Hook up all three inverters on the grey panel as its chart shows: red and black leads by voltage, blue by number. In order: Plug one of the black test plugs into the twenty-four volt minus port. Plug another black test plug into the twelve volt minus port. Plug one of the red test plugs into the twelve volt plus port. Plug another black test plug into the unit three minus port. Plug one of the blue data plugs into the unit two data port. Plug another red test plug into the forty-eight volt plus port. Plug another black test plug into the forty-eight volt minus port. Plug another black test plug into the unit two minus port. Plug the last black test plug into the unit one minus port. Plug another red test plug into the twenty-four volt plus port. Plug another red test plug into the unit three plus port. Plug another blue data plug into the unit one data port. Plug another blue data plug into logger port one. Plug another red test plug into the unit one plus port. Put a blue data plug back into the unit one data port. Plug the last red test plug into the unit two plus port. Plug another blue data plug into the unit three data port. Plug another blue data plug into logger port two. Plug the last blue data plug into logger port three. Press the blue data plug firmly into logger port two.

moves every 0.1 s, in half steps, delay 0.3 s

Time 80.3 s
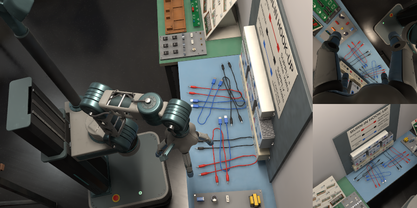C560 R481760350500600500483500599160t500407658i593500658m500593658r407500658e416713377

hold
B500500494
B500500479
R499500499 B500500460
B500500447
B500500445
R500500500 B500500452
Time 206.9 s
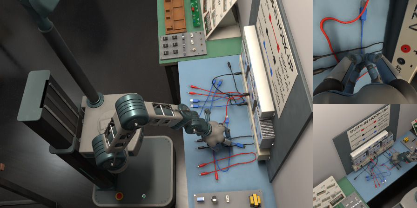C560 R523833383554584501561462431000t500493659i510500661m500507659r489500653e442724371

R474468496498434511500
R473466497495422512500
R473470500493418510500
R478482504489416509500
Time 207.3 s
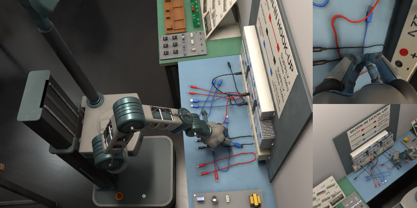C560 R520829383547587513578465449000t500493659i510500661m500507659r490500653e438722364

R481492509485416508500
R482500511483414509500
R482502511486414509500e542522498
R482502508492414509500e547528496
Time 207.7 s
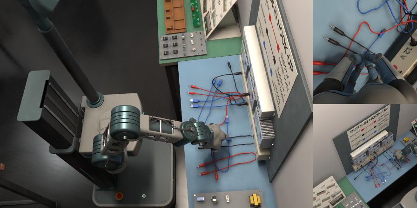C560 R515824384529591529595469504000t500493659i510500661m500507659r490500653e440722359

R480500507498414509500
R482500505503414508500
R482502502507414507500
R482506502512420505500
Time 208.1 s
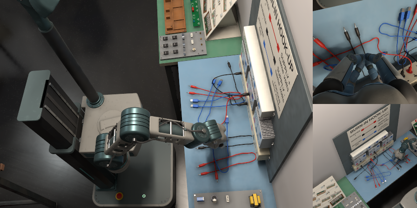C560 R510824386504595531576476561000t500493659i510500661m500507659r490500653e449726358

R483514504512430505500
R486528506509444505500
R488540508506456503500
R489548512501466501500
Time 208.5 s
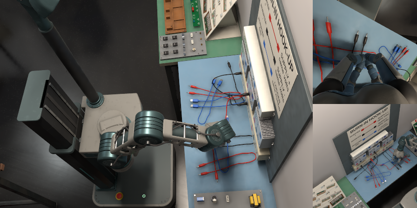C560 R505825386481593532529474592000t500493659i510500661m500507659r490500653e459732358

R489548512500472500500
R492538509500478500500e509528511
R495524506500486500500t500534474i451500455m500454457
R497512503500492500500t500523482i463500469m500466471r523500483
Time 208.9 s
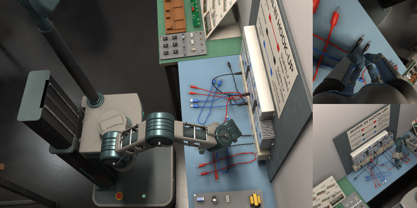C560 R503833388469591528501471596000t500493659i510500661m500507659r490500653e465738360

Rt500498496i490500489m500493490r503500498
Rt500484499i512500496m500515498r487500504
Rt500482500i514500498m500518499r485500505
Rt500483500m500515501r484500506
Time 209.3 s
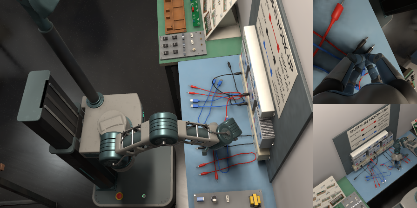C560 R502837389467591525491471595000t500493658i510500660m500507659r490500653e466741361

Rt500491500m500508501r485500505
Rr486500505
R503500500t500493500i504500500m500504500r483500504
R503490500t500493501m500503500r482500505
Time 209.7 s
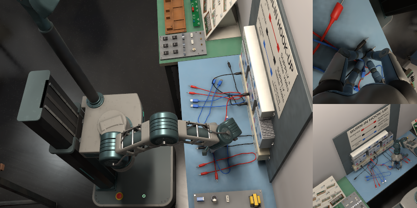C560 R501837389467591525491471595025t500477657i522500657m500522657r482500655e466741361

R503478500r482500504
R501464501i498500499m500498499r493500502
R500456503500502500500t500508497i487500495m500488495r515500495
R498464514499512499500t500517493i476500488m500476488r532500486
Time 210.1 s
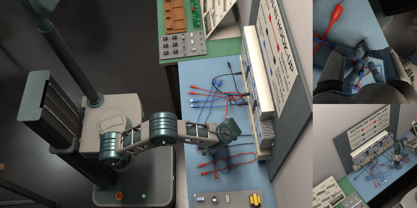C560 R501836389467591525491471595039t500469657i527500657m500527657r472500658e465740361

R494480533497524497500t500503499i497500499m500497499r507500497
R490488556496538496500t500506498i491500496m500491496r510500495
R488486567496548496500t500493505i516500507m500516507r486500507
R489486560497542497500r489500505
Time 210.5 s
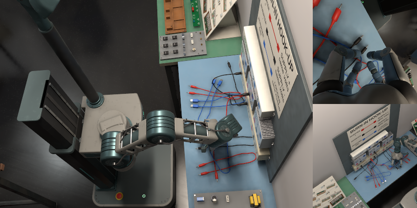C560 R501829391469592526497472596014t500479653i512500651m500512651r485500652e462735362

R491490543499532499500
R497496521499518499500m500506502
R499498507t500499500
hold
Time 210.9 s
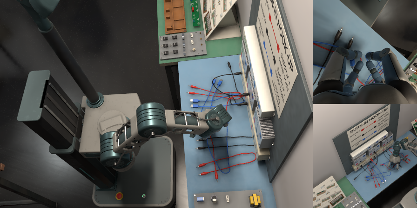C560 R499826403480593530524475594031t500474657i524500656m500524656r476500657e455729366

R500500500
hold
hold
R507500498497512500500
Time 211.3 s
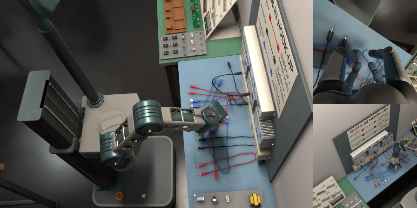C560 R499826405482593531529475592035t500472658i527500657m500527657r473500657e455729366

R514500497494528500500
R521500495490550499500
R529502492489570498500
R533502487490582496500
R538500486493586496500e467488500
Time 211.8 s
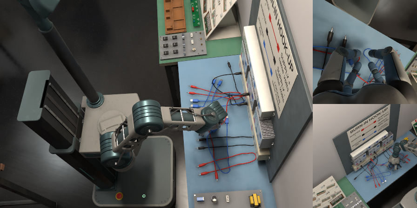C560 R501826405486594531541477588035t500472658i527500657m500527657r473500657e453727367

R537498483497588494500e472490501
R536500481503588494500e476492500
R533500481505584494500e476492500
R530498482508578494500
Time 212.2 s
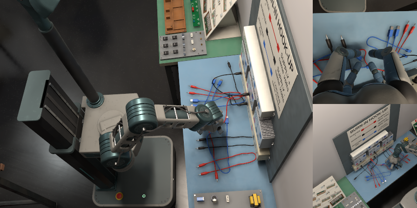C560 R508826403502596528579481558035t500472658i527500657m500527657r473500657e449725367

R523498483508560494500
R515500489507540495500
R507500495504520496500
hold
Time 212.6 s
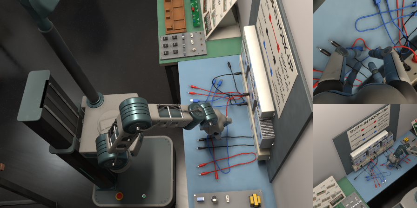C560 R516826398524594523597477496035t500472658i527500657m500527657r473500657e444723367

hold
hold
hold
R492510509t500503499i495500499m500496499r504500499
